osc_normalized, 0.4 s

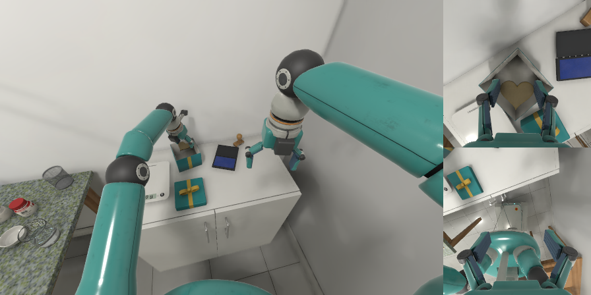R 427 -100 352, 0 0 -100, 0 -100 0, 96. L 731 223 122, 31 -9 -95, -28 -96 0, 64. Camera 142 5 700, 70 5 -71, 7 -100 0

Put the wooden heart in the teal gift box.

[0.000, 0.000, 0.000, 0.000, 0.000, 0.000, -1.00, 0.005, 0.002, -0.041, 0.000, 0.000, 0.000, -0.24]
